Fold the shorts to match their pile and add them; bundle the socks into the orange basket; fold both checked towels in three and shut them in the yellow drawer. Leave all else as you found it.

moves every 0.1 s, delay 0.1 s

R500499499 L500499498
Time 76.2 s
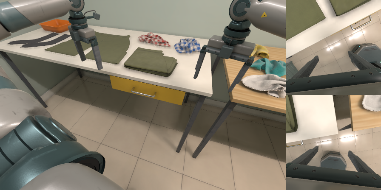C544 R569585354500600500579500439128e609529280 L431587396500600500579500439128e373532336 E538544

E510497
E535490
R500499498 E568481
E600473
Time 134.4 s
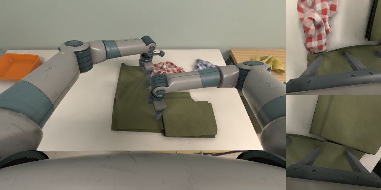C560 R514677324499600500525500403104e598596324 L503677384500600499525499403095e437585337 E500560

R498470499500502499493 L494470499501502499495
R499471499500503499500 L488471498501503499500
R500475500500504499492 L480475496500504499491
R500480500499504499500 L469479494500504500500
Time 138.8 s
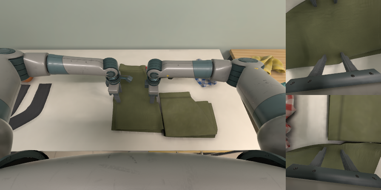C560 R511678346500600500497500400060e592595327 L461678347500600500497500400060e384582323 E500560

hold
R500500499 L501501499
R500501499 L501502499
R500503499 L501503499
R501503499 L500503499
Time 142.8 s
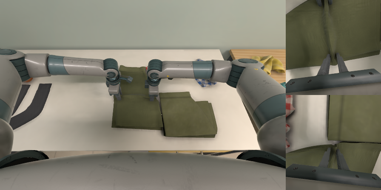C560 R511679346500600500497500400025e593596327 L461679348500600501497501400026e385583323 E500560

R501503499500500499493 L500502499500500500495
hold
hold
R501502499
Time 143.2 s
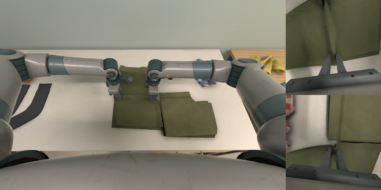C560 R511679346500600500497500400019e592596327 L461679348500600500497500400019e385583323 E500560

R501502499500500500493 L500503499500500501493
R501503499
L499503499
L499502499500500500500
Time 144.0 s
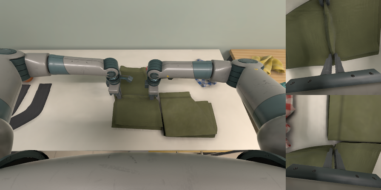C560 R511679347500600500496500400009e593596327 L461678348500600500497500400011e385583324 E500560

R501503499500500499495 L499503499500500500494
R501503499500500499495
L499503499500500500495
L499503500500500500495
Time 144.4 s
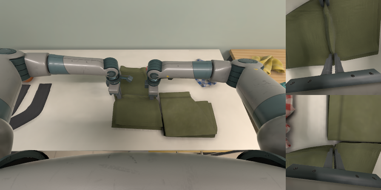C560 R511679347500600501496501400007e592596327 L461678348500600500497500400009e385582324 E500560

R501502499 L499503500500500500495
hold
hold
L499503499
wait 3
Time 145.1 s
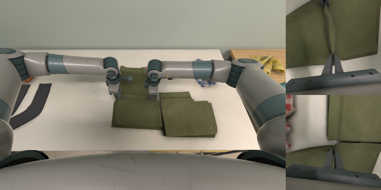C560 R511679346500600500496500400007e592596327 L461678348500600500497500400008e385582324 E500560

R500499499 L498500500
R499494499 L497496500
R498487499500499500500 L496490500
R496481499 L495484499
R495476499 L494478498501500501500
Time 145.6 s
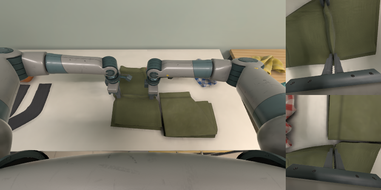C560 R510676346500600500497500400007e592594327 L460675347500600500497500400007e383580322 E500560

R494473499 L494474498
R494471499499499500500 L494473498
R494471499 L494473498500499500500
R493471499 L493473499
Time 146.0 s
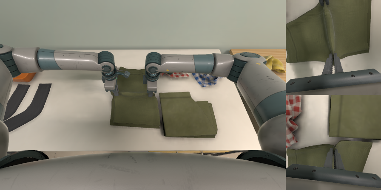C560 R508666346500600500498500400007e591590330 L458666347500600501497501400007e380576322 E500560

R493472499500499500500 L493473498
R493474499 L493474498499499500500
R494476499 L494476498
R495480499500499500500 L495480498
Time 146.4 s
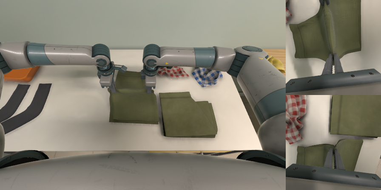C560 R506657346500600500498500400007e590585332 L455657347500600501498501400007e377571321 E500560

R496485499 L496485498500499501500
R498491499 L498491499
hold
R501498499 L500498499
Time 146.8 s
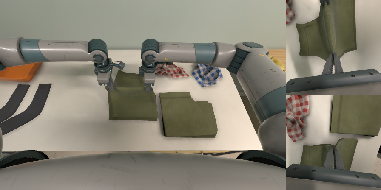C560 R505654346500600500499500400007e589584333 L454654347499600501499501400007e376569321 E500560

hold
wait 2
R501494498 L501494499e501494502
R502488499 L502487498
R503479499 L503478499
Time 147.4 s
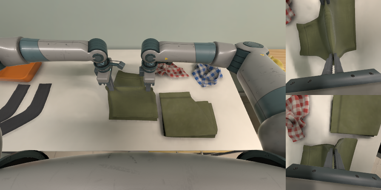C560 R505653346500600500499500400007e589583333 L454653347500600501499501400007e376568321 E500560

R504473500 L504472499
R504466501500499500500 L504467500499499500500
R505463502 L505463500
R505462502500499499500 L505461501
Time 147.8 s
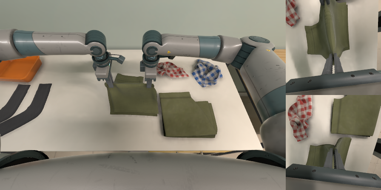C560 R506644346500600500499500400007e590579334 L455644347500600500500500400007e375563322 E500560

R506462504 L506461502
R506462505 L506462503
R507463505500499500500 L506463504
R507463506501499500500e503486502 L506463505501499500500e505478504
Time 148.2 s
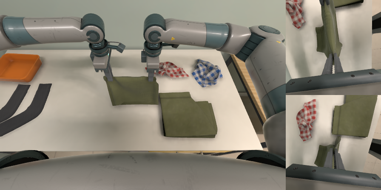C560 R508629348500600500500500400007e591569336 L457629348500600500500500400007e377555324 E500560

R507463507502499500500e503476503 L506462506e505477505
R507461510504500500500 L507461509503500500500e505477504
R508459513505500500500 L508460512504500500500e508478505
R509460515505500500500 L509460515506500500500e509478505
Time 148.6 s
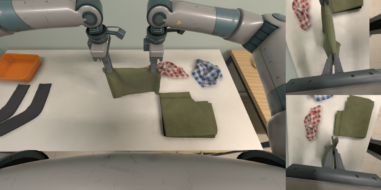C560 R510616352500600504500504400007e593560337 L459616351500600503500503400007e378547325 E500560

R510461518506500499500e507468500 L510460518506500500500e512478506
R511465520506500499500e508463499 L511464521506500500500e508486505
R511469522506500500500e508467498 L510469523506500500500e513482506
R510477524506500500500 L510477524506500500500e512486506
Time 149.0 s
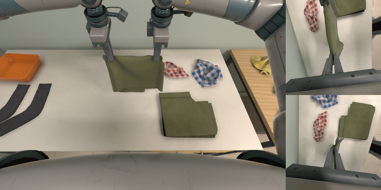C560 R513604359500599510500510401007e596548337 L463604359501600510500510400007e382540327 E500560

R509484525506500500500 L509484525507500501500e514489507
R509490526507500500500 L509490526507500501500
R509492528507500500500 L509493528507500500500
R510493530507500500500 L509494529507500500500
